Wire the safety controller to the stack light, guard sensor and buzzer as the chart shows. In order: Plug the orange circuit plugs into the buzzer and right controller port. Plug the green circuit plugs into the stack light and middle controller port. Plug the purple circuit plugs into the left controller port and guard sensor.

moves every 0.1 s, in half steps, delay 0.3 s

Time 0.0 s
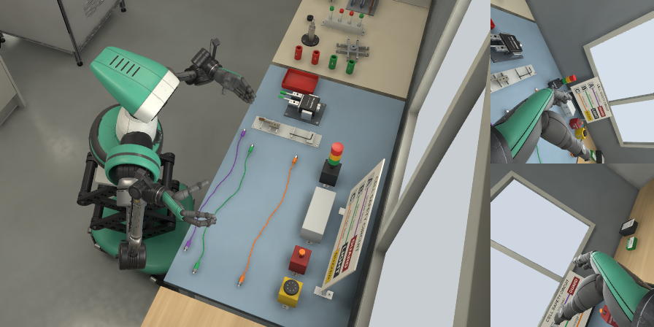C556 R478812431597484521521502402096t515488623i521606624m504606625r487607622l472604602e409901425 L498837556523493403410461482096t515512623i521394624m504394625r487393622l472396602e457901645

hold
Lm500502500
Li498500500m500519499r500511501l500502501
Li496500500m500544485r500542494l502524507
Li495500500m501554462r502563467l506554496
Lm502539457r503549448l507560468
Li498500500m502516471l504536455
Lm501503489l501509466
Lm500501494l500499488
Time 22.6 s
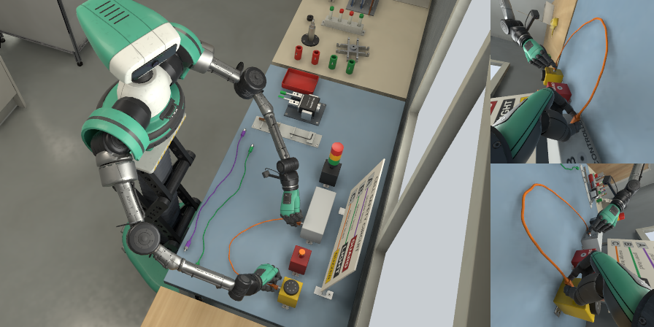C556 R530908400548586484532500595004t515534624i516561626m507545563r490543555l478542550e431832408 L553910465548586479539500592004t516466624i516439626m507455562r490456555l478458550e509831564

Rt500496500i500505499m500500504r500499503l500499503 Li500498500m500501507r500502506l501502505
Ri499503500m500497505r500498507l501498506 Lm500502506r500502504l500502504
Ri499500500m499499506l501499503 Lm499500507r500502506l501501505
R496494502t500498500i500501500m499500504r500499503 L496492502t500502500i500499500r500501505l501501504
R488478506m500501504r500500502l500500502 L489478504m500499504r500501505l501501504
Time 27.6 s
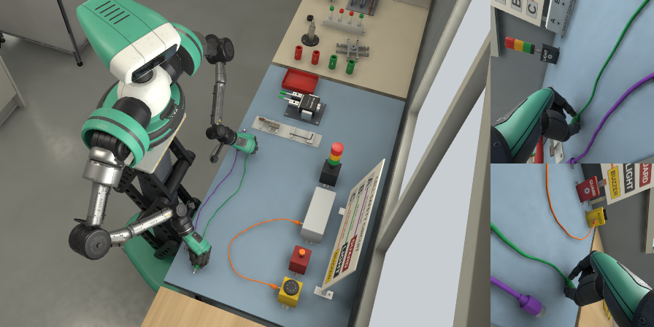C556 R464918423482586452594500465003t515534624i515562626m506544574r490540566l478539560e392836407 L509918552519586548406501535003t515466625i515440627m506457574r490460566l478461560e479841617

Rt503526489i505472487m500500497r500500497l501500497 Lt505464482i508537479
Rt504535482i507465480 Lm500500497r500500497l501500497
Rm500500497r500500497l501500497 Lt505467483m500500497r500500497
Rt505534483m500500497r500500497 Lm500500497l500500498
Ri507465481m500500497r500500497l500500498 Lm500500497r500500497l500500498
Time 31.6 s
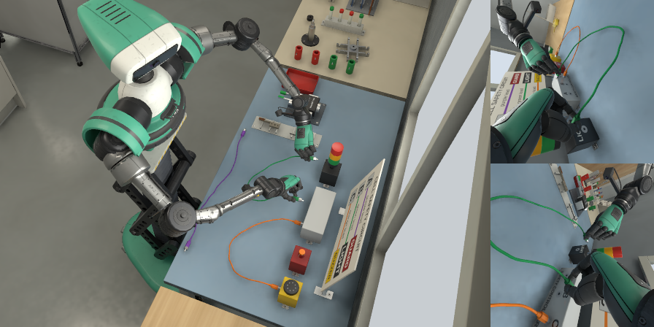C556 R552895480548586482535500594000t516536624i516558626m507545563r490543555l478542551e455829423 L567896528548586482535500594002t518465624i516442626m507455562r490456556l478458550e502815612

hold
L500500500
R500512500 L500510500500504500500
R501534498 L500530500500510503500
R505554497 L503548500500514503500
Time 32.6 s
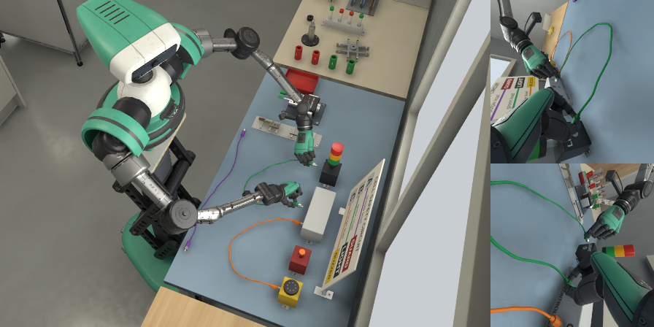C556 R553908479548586482535500594001t516536624i516559626m507545562r490543555l478542551e456834428 L569907528544587478545500589002t517465624i516442626m507454562r490456556l478458550e504823605

Li503518493
L500500500t500483494
hold
hold
hold
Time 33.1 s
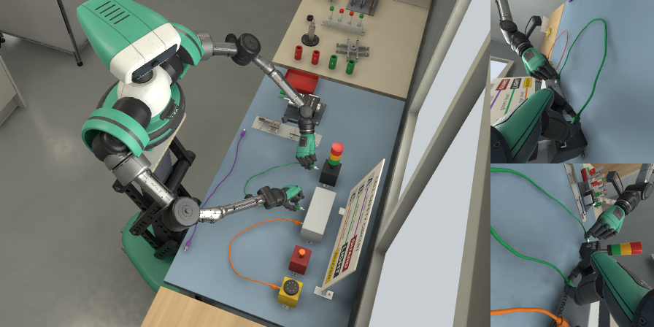C556 R555910478548586482535500594001t516536624i516559626m507545563r490543555l478542551e457835430 L570909528544587477545500589002t517465624i516442626m507454562r490456556l478458550e504826602

R504500498 L504500498
R508500496 L511500496
R511498496 L512500494
R512498497 L512500494
R512500497 L512500497
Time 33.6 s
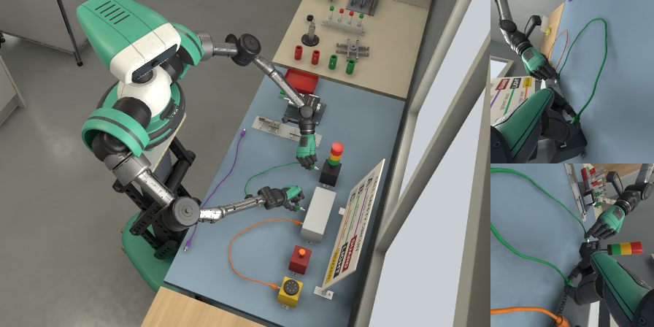C556 R555910478548586482535500594001t516536624i516559626m507545563r490543555l478542551e457835431 L571910527544587477545500589002t516465624i516442626m507454562r490456556l478458550e504826601

R511500496 L511498496
R511500493 L512500497
R510500490 L514500496
Rt500519493i503479492 Lt500481493i504520493
R508500493t501523491i504476490 Lt500478491i504523490
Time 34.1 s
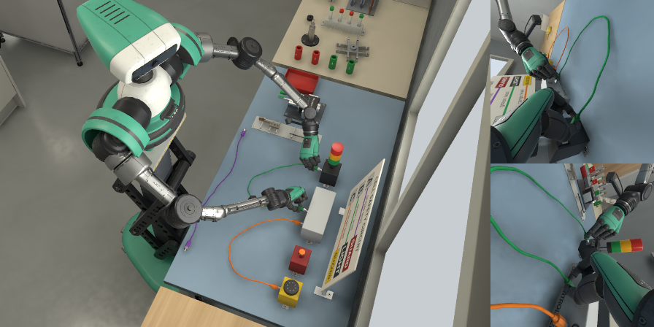C556 R558910477548586482535500594001t517536624i516559626m507545563r490543555l478542551e459835433 L574910526544587477546500589002t516465624i516442626m507454562r490456556l478458550e506827598

Rt502526489i505472487 Lt500475489i504527488
Rt503529487i506469485 Lt501472487i502530485
Rt503532484i507466482 Lt502469485i504533482
R504500495t503533483i506465481 Lt503467483i507536480
Li507536480
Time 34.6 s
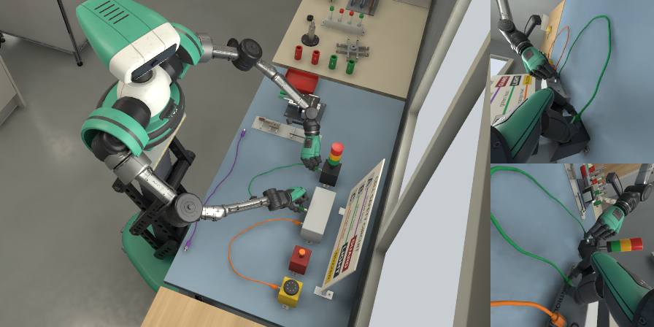C556 R559910477548586482535500594000t517537624i516558626m507545563r490543555l478542551e459835434 L575910526544587477546500589000t516464623i517442626m507454562r490456556l478458550e506827597

L507500498
R509500492 L512500497
R511500489 L517500495
R516500487 L521500493
R520502485 L523500493
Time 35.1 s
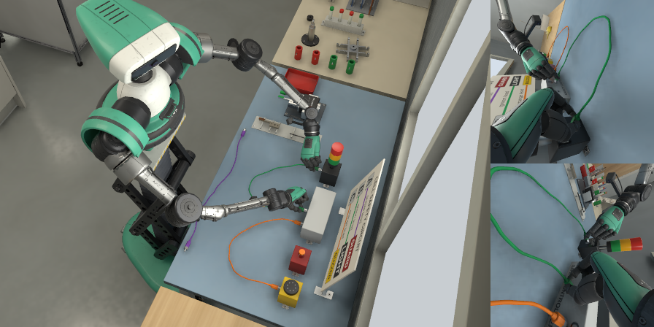C556 R559910476548586482535500594000t516538623i517558626m507545563r490543555l478542551e459835434 L575910526544587477546500589000t517464623i516442626m507454562r490456556l478458550e506827596

R524502483 L526500493
R525502484 L529500492
L526502493
Ri506465480 L521500496
R512504491 L514500498
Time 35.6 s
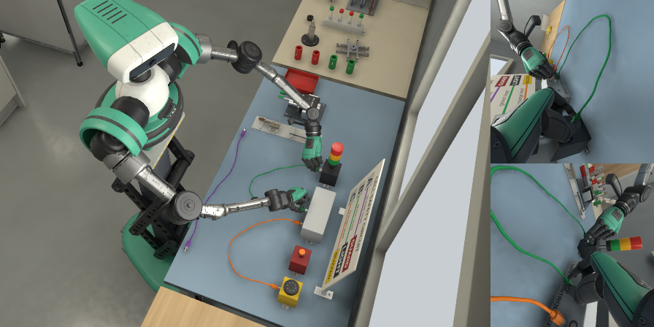C556 R560910476548586482534500594000t517537624i517558626m507545563r490543555l478542551e460835436 L576910525543587477546501589000t518463623i516442626m507454562r490456556l478458550e507828593

R507502495 L507500498
R501502498 L500500500e499490514
R496502502 L496500502
R496502502 L496498502
hold
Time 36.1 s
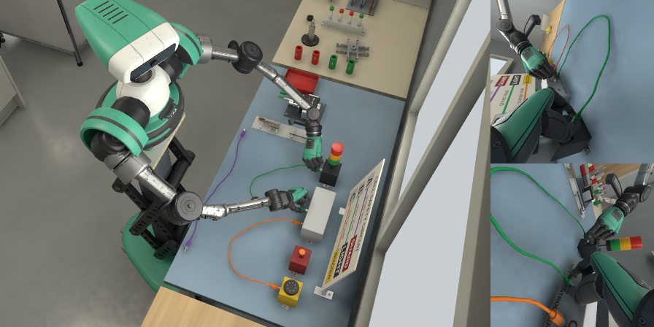C556 R560910476548586482535500594000t516536624i516558626m507545563r490543555l478542551e459835434 L576910526544587477546500589000t517463623i516442626m507454562r490456556l478458550e507827595

R497500500t504530486i506468483 Lt503474489i506531485
Rt504529487i506469484 Lt502480492i504525489r500500499
Rt503522491i504477489m500500499 Lt503476490i506528487
Rt503516494i503483493 Lt502479492i503524489
Rt502512496i502487495 L497500500t501483494i502520492
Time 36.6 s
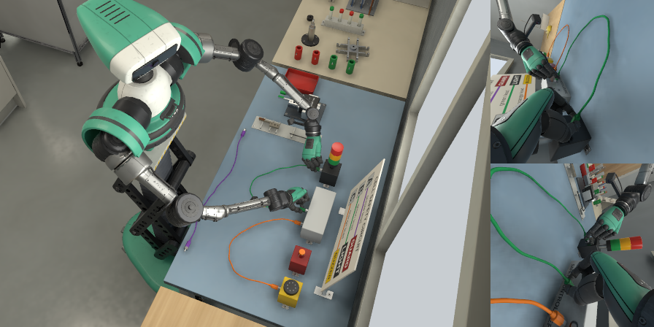C556 R559910476548586482535500594001t515536624i516558626m507545563r490543555l478542551e459835434 L576910526544587477545500589001t516464624i517442626m507454562r490456556l478458550e506827596

R500500500t500504499i500495499 L500500500t501494498i502507498
R503500500t500499500i500501500m500500501 L501500498t501500500i501499500
Rt500498500i500502500 Lt501501500i501498500
Rt500498500i500502500 Lt500502500i500498500
Rt500498500i499502500 Li500498500
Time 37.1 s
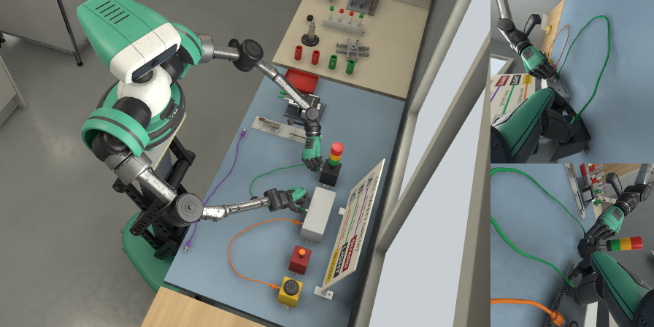C556 R559910476548586482535500594003t515534624i516560626m507545562r490543555l478542551e459835434 L576910526544587477545500589003t517466624i517440626m507454562r490456555l478458550e506827595

Rt500496500i499504500m500500502r500499502l500499501 Lt500505500i500495500m500501502r500501502l500501501
Rt500497500m500501504r500498506l501497503 Lt499504500i499496499m500502506r500501504l500501503
Ri500502499m500499504r500499504l500499504 Lt499502500i499498499m500502507r500504505l501502506
Rm499498507r500497504l500499503 Lt499500500i499500499m500501507r500502506l501501504
R497496500t500498500i500502500m499499506r500499505l501499505 L499496502t499502500i499499500m500500505r500500504
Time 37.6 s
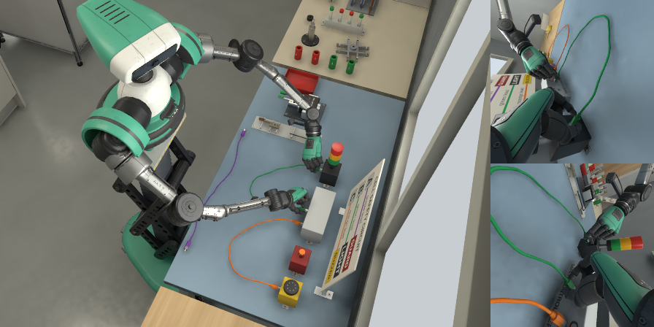C556 R560910476548586482535500594010t515530624i515564626m507545565r490542558l478540552e459835434 L576910525544587477545500589010t516471624i517435626m507456565r490457557l478459552e506827595

R490484503i500502500m500501504e498486480 L492482504m499499503r500500504l501501503
R479466504t500497500i499503500m500500502r500501503l501500504 L481466508t499504500i499497500m499500502r500500502
R462448506500504500500t500496500i499503500m500500502r500500502 L464448517500494500500t500504500i500496500m500500502r500500502
R442440503500510500500i500502500l500500501 L445440525500486500500t500502500i500498500r500500502l500500502
R422450492500524500500i500502500m500500501 L432448535500472500500t500502500i500498500
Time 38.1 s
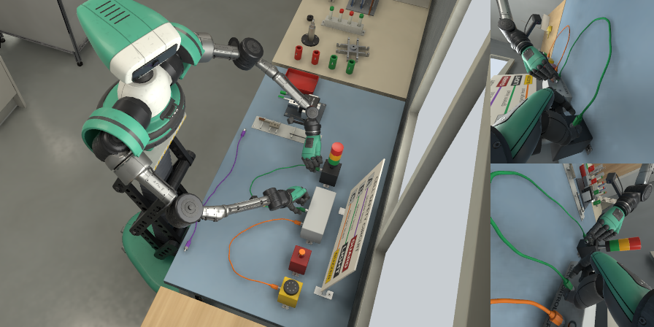C556 R558907477548586482535500594013t515527624i515567625m506544572r490540565l479539559e458832430 L574906526544587477545500589013t515473624i515433625m506456573r490460564l479461558e506825599

R412466482502534501500 L428466540500460500500e464432578
R425478479503536500500 L440480531498462499500e473440553
R442488480501530498500 L457490522497470500500e484456530
R452492480500526500500 L466496517499476502500e485472522
R451496482499526502500t500499500i500501500 L469496516500478503500
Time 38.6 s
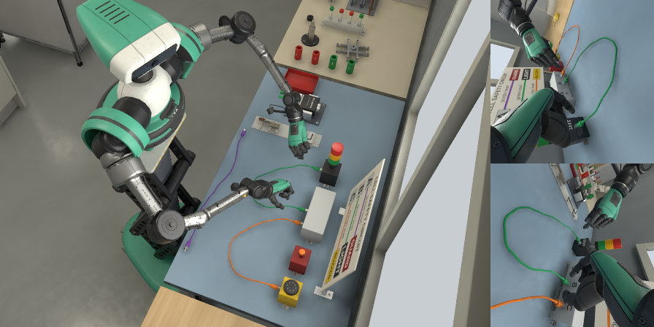C556 R539896474544586473554500584017t515524624i515570625m506544574r490540566l479539560e443834416 L559895536550586490521499598018t515476624i515430625m507457574r490460566l479461560e498809620

R445494482499528502500 L462494519499476502500
R439490480500528500500 L459492523500472500500
R436490478500530500500 L459492526501470498500
R427492476500534500500 L454492530501464498500
R415494469500542500500 L443494537500456500500
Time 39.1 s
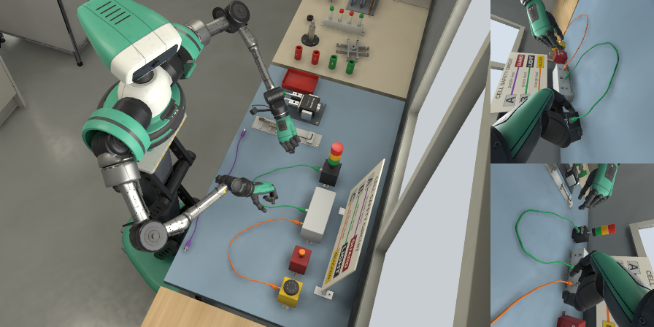C556 R522893468535586462574500567019t514523624i515571625m506544574r490540566l479539560e430839412 L548894542550587502496500600018t515476624i515430625m507457574r490460566l479461560e490807627

R403496464500548500500 L437494542498450499500t500501500i499499500
R399498464499550502500 L434496542500448497500
R398504465500550503500e447502496 L431502542500448497500i500499500
R398512465500550503500e450500496 L430510544501450498500
R398518465499550502500e449502500 L431518542500450500500
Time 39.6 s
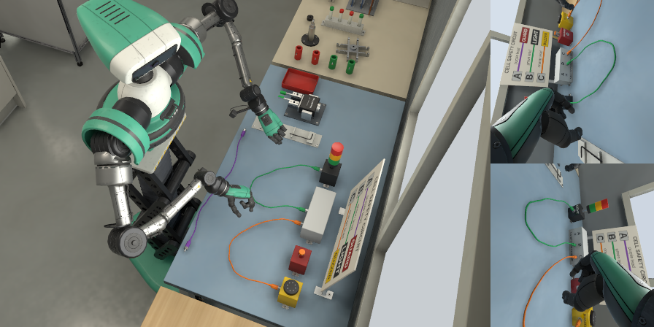C556 R500892461520586453593499537019t514523624i515571625m506544574r490540566l479539560e414842410 L534892552546586520460500592019t515477624i515430625m507457574r490460566l479461560e480806634

R398526465499550502500e449504503 L433524544500448500500
R398530465499548502500e452500503 L431530545503448500500
R396536464499548504500 L428536545503448500500e500544490
R404536467499546504500 L434536542502452501500
R418532471500540503500 L443532537502460501500
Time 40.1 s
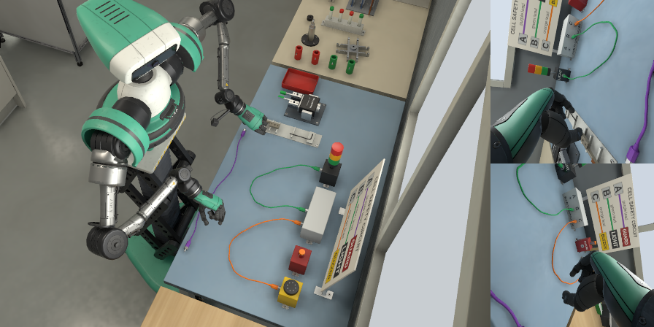C556 R472897452498586449600499493019t514523624i515571625m506544574r490540566l479539560e400841409 L515897565533586539423501564019t515477624i515429625m507457574r490460566l479461560e479809634

R442524480499528502500 L463522524503472500500
R475512490 L483510512
R494504498 L496504502502496501500
L500502500
hold
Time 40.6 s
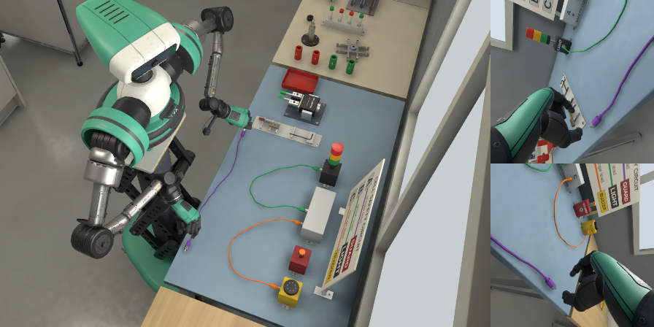C556 R453903446483586452594499465019t514523624i515571625m506544574r490540566l479539560e392839410 L502903573520586547407501537019t515477624i515429625m507457574r490460566l479461560e478816632

R501516498t501502500i500497500 L499516502t500499500i500501500
R502546497t501511498i501489498m500500498r500500498l500500498 L495546503500498500500t501492499i501508499m500500499r500500499l500500499
R502560497t500501500i500499500m500500501r499500500l500501500 L493560502t500498500i499502500m499500500r499500500l501500500
R503554500t501508498i501492498m500500499r500500499l500500499 L494554501t500496499i500505499l501500500
R503542500t500497501i499502501m500500501r500500501l500500501 L497542500t501486497i502514496m500500498r500500498l500500498
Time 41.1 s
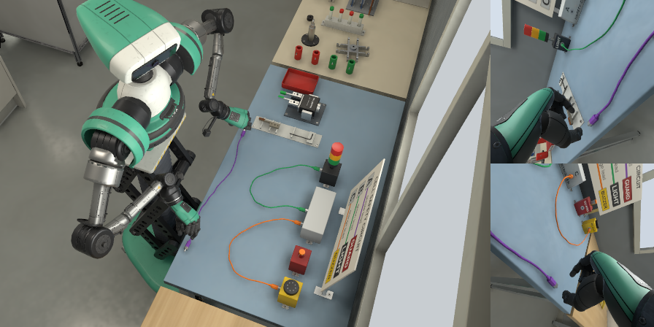C556 R454908445482586452594499465013t515527624i515567625m506544573r490540566l479539559e392841411 L502907573519586548407500536016t515475624i516432625m507457574r490460566l479461559e478819631

R500532500t500504500i500495499m500500499r501500500l501500500 L499532502t500499500i500502500m501500500r501500500l499500500
R500522500t499496501i499504501m500500501r500500501l500500501 L499522502t501494499i501506499m500500499r500500498l500500499
Rt500497501 Lt499508502i498490502m500500502r500500501l500500501
hold
Rt501501501i500499501 L500502500t501500500i499500500m500500501
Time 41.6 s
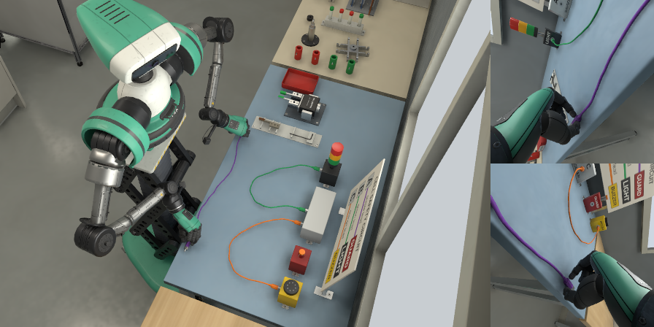C556 R454918445482586452594500465008t515530624i515563625m507544573r490540566l479539559e393844414 L501918573519586548407500536004t515468623i516440624m507457573r490460565l478461559e478826628

Rt501505500i501496500 Lt503483495i503518495m500500497r500500498l501500499
Ri501494500 Lt505470488i506530487r500500497l501500497
Rt501506500i501493500 Lt504470487i506529486m500500497r500500497
Ri500494500 Lt504471487i506528486m500500497r500500497l501500497
Rt500504500i501492499 Li506528486m500500497r500500497
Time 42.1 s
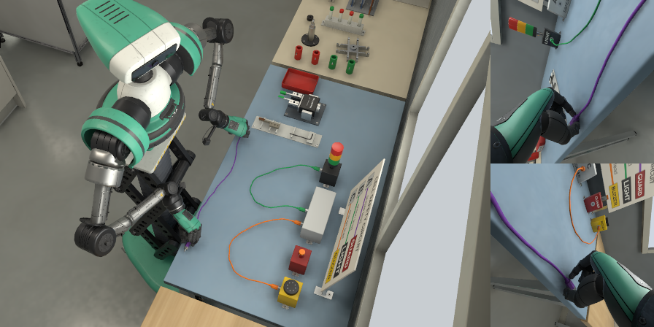C556 R454918445482586452594499465007t515532624i515564626m507544574r490540566l478539560e393844414 L501918573519586548407500536001t515464622i516441624m506457572r490460564l479461558e478826628

Rt500501500i501495499 Lm500500497r500500497l501499498
Rt502514495i503483494m500500498r500500498l501500498 Lt505471486m500500497r500500497l500500498
Rt503527488i505471487m500500497r500500497
Rt505535482i508464480m500500497r500500497l501500497 Lm500500497r500499498l500499498
Rm500500497r500500497
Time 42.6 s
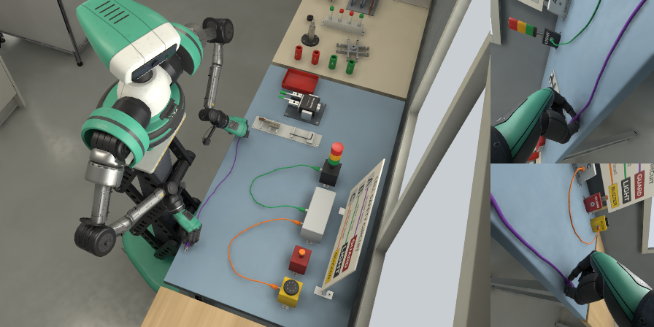C556 R454918445483586452594499465002t515535625i516559626m507544574r490540566l479539559e393844414 L501918573519586548407501536000t515464623i516442624m507456568r491460560l479460554e478826628

Ri507463479m500500497r500500497l501500497 Lm500500497r499499498
Rm500500497r500500497
Rm500500497r500500497l500500498 Lm500499498r499499499l500499499
Rm500500497r500501497l500500498
R500500500 L500498500
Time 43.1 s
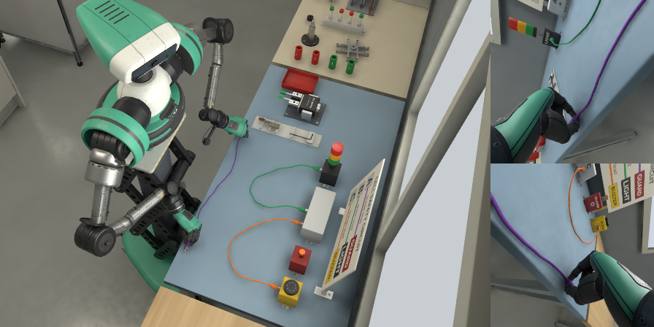C556 R454918445483586451594499465000t515537624i516559626m507544569r490540561l479539555e393844414 L501918573519586548407501536000t515464623i516441624m507456563r490459557l479459552e478826628

R504486501500496503500m500500497r500501498l500501498 L504484495502502501500r500498499
R511468499502492501500 L510466487500506500500t504475488i505526487
R519446495500488500500t504526488i506469485m500500497r499501498 L513446480500512500500t503482493i504519492m500499499r500499499l500499499
R528434494500484500500t503519493i504477490m500501498l500501499e509470472 L517434472500516500500t502490497i502511496r500499499
R541430494500478500500t502515495i503481493m500501498r500501499 L527430463500522500500
R555434492498468499500r500502499l500501499 L536436452500528500500i499512496m500500501
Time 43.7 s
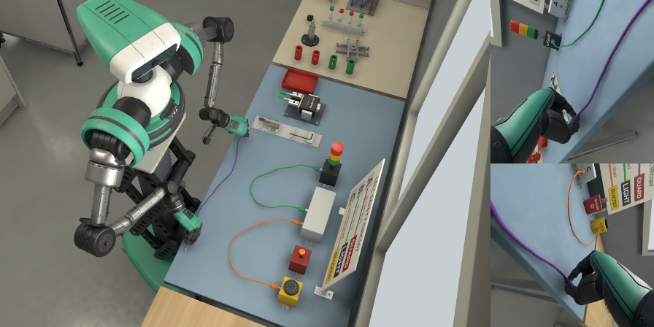C556 R456914445484586451595500468000t515537624i516559626m507544564r490541557l479540552e393841411 L502914571520586547408500539000t515464623i516441624m507455562r490457556l478458551e479822630

R567452489498460499500 L543452439500536500500t503487496i501513496
R576472488500454500500t503521492i504478491 L547472430500542500500t503483494i502516494
R581486488500452500500t503524490i505475489m500500501 L552486424500544500500t503479492i503520492r500501500l500501501
R581494488500452500500t503528488i505472487 L555494421500546500500t503476490i504523490
R581498488500450500500t504531486i506469484 L558496421500548500500t504473488i505526488e530506478
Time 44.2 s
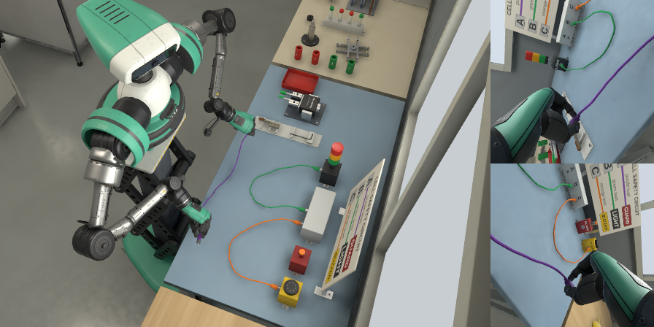C556 R470898443498586448600500495002t515535624i516558626m507545562r490543555l478541551e396832404 L511898559532586541421500561002t515465623i516441624m507455562r490456555l478457550e481817630

R581500488501450498500t505533483i507466481 L558498421500550500500t505470486i506529485
R581498488501452498500t505535482i507464480 L558498421499550502500t505469485i504530484
R580498486500452500500 L558498421499550502500
R581498485500450500500t505534483 L559498419499550502500i506530484
R582500486501450498500 L560498420499548502500
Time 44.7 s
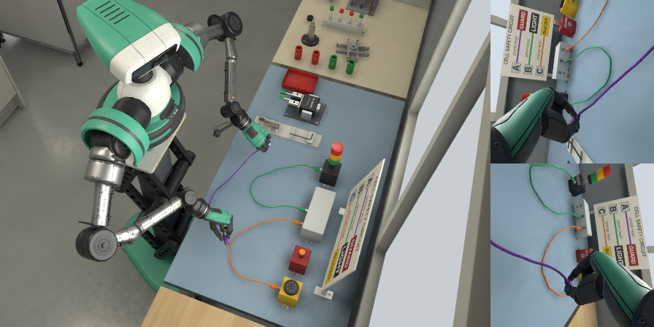C556 R493897439519586452592501539000t515536624i516558626m507545563r490543555l478541551e402826400 L526897537546585524454499589001t515464623i516442624m507455563r490457555l478458551e489820624

R582500486503450500500 L559498422499548502500e554488448
R578500488502452501500 L558496423497548500500
R568498488500460500500e576454494 L550496433497542500500
R556500488500466500500e571454497 L541498445500534500500
R550498486500470500500e556468503 L536498452500530500500
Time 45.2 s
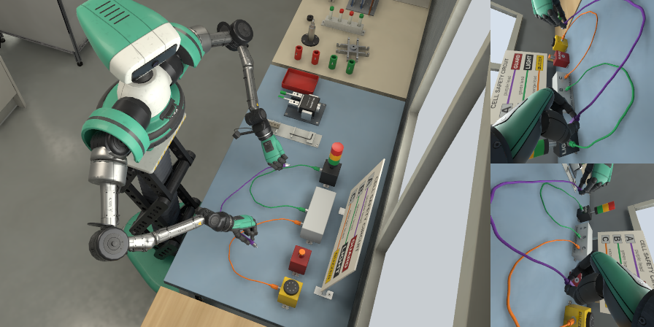C556 R515896436538586465567501575000t515536624i516558626m507545563r490543555l478541551e415821399 L542896515551586502497499600001t514464623i516442624m507455563r490457555l478458551e501819611

R541498489500476500500e544490509 L529496460499524502500
R532496495500482500500t505531485i506467483e530502511 L524496470499518502500
R524500499502484501500t504524490i504475488m500500499l500501500e521510509 L519498476500516500500t505472487i505526487e526448444
R522498497501484498500t504516494i503482493e518512509 L522496479501514498500t505480492i504519492m500500499r500499499l500499499e518468455
R520498498501486498500 L516498482500512500500t504487495i502513495e509496472
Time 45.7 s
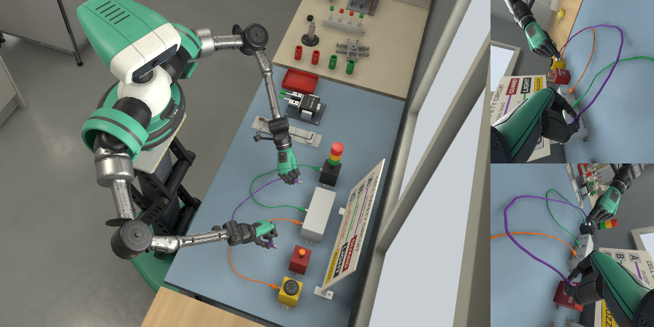C556 R529895433546586477544501590000t515536624i516558626m507545563r490543555l478541551e429815400 L552896500549586487526500597001t514464623i516442624m507455563r490457555l478458551e513807595

R513498500t503516494 L507498488r500499500e502506491
Lt503487496
Li501513496m500500501r500500501l501501501
hold
R498498499
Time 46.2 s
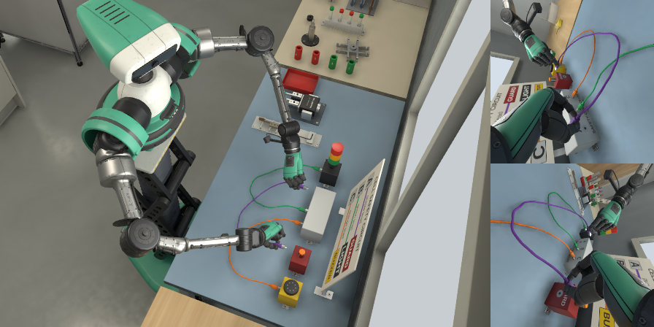C556 R534895433548586482535500594001t516535624i517559626m507545562r490543555l478542551e432818402 L556896496548586482535500594002t516465623i516441624m507455562r490456555l477457550e516804589

hold
hold
R498498499
hold
L498498499
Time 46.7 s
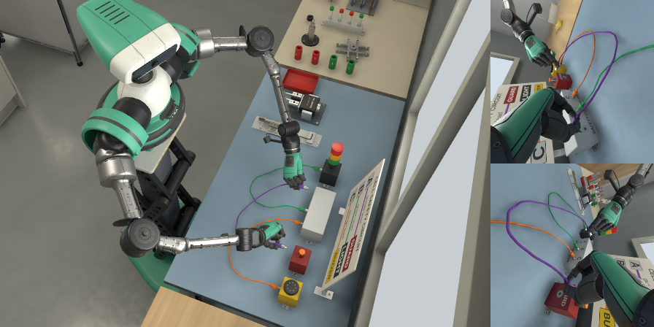C556 R534895433548586482535500594001t516535624i517559626m507545562r490543555l478542551e432818401 L555896496548586482535500594002t516465624i516441625m507455562r490456556l478458551e516804589

hold
hold
R503524500 L500526500500502500500
R505546497 L503550500500504500500t500487495i502514494
R508556496t503519494i502480492m500500501 L504562501t501485495i503515494
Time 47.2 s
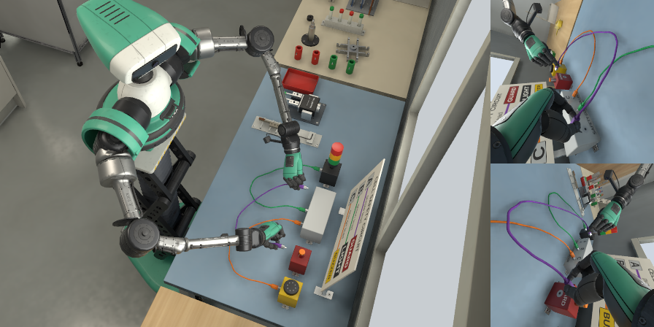C556 R534895432548586482535500594001t516535624i517559626m507545562r490543555l478542551e432818401 L555896496548586482535500594002t516465624i516441625m507455562r490456556l478458551e516804589

R510550497t503517494i501482493 L507554498500502500500t501487495i503514494
R511538496 L508540496t501483493i503517493
R512524494 L512524497500502500500t501485494i502515494
L508510499t501487495i501513495
R503502500
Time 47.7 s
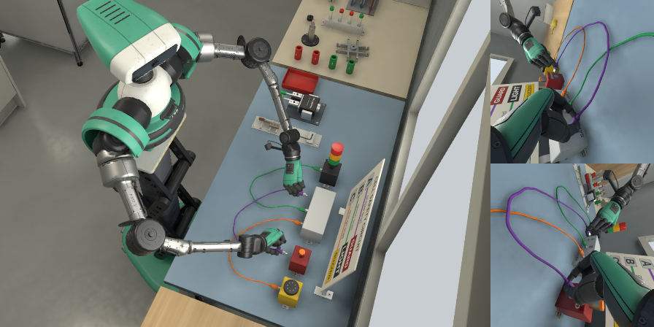C556 R536908431548586482535500594001t517535624i516558626m507545563r490543555l478542551e435826406 L557909495547586481537500593002t515465623i516442625m507455563r490456556l478458551e513819587

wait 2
L500500500
hold
R502500501 L501500498
R505500504 L507500498
R509500505 L510500497
R510500500t500517494 L512500497
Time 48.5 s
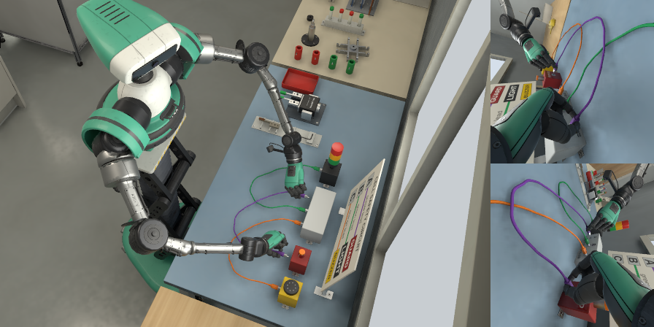C556 R537909431548586482535500594001t517535624i516558626m507545563r490543555l478542551e436827407 L558910495547586480538500593002t515465623i516442624m507455563r490456556l478458551e512822587

R511498499 L512500497
R510500497 L511500496
R511500493 L511500496
R509500489 L512500497
R509498492t501521492i504478491 L511498499t501483494i503516494
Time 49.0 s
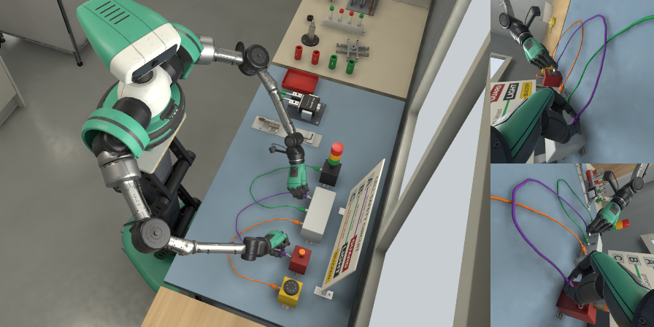C556 R540909431548586482535500594001t516535624i516558626m507545563r490543555l478542551e438828409 L561910494547586480538500593002t515465623i516442624m507455563r490456556l478458551e511824585

R508500493t501524490i505475489 Lt501479492i504520492
Rt501527488i505472486 Lt501476490i504523489
Rt502530486i505469484 Lt502473488i503526487
Rt503533484i507466482 L505500497t502470486i502529484
R507498495t503535482i507465480 Lt503469485i504530483
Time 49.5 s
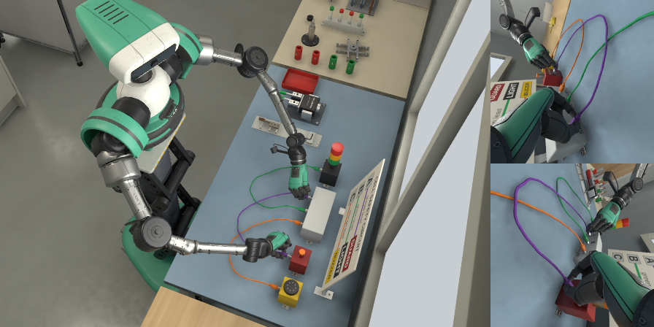C556 R540909430548586482535500594001t517536624i516558626m507545563r490543555l478542551e439829410 L562910494547586480538500593001t516465623i520442625m507455563r490456556l478458551e511824584

Li505530484
hold
Rt502534483
R510500490 L514500498
R514500488 L518498496
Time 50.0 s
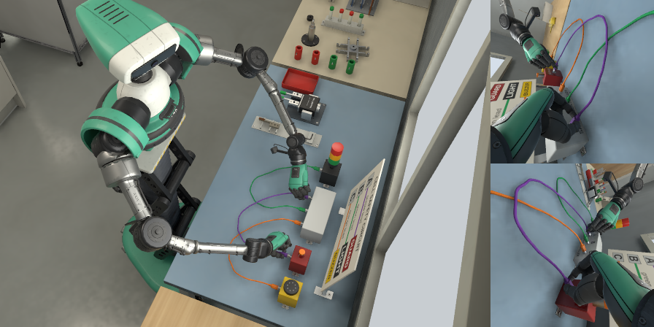C556 R540909430548586482535500594000t517536624i516558626m507545563r490543555l478542551e439829410 L562910493547586480538500593001t516464623i516442624m507455563r490456556l478458551e511825584

R518500486 L522498495
R521498486 L527498495
R524500486 L529500495
R527500485 L531500494
R524500486
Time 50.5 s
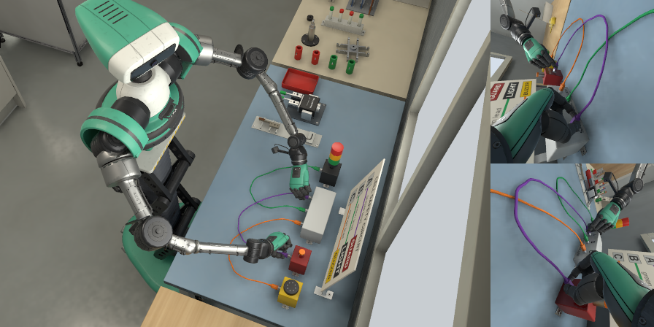C556 R541909429548586483534500594000t517536624i516558626m507545563r490543555l478542551e440830411 L562910493547586480538500592001t517464623i517442624m507455563r490456556l478458551e511826582

R517500488
R512500491 L517502498
R505502494e498490493 L510500500e505488504
R500502497 L503500502
R494500501 L498500503
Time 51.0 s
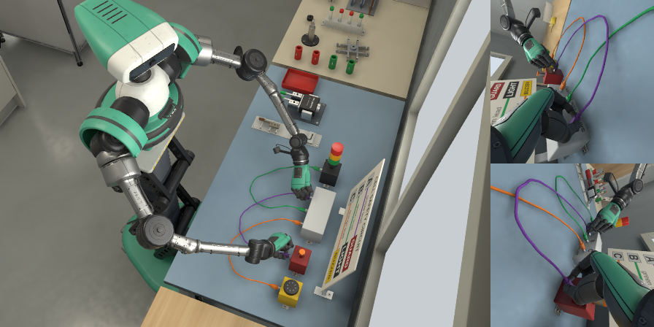C556 R542909429548586483534500594001t517536624i516558626m507545563r490543555l478542551e440830411 L563910493547586480538501592001t517464623i517442624m507455563r490456556l478458551e511826582

hold
R497500500t502531485i507467482
Rt502528487i506470485
Rt500521492i504477490m500500499
Rt500514495i502485494 Lt503477490i504524489
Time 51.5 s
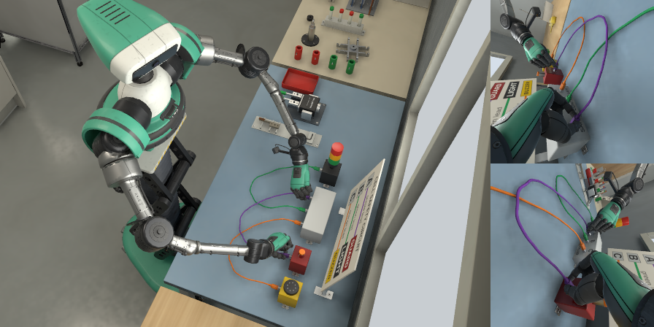C556 R541909429548586482535500594001t516536624i516558626m507545563r490543555l478542551e439828410 L563910493547586480538500593001t516464623i517442625m507455563r490456556l478458551e512824583

R500500500t500505499i500495499 L500500500t501492497i501508497
Rt501500500i499500500m500500501 L501500498t500501500i500499500
R503498500t501499500i500501500m500500501 Lt500501500
Rt501499499i500501499 Lt500501500i500499500
Rt500498499i500502499 Lt500501500i500499500
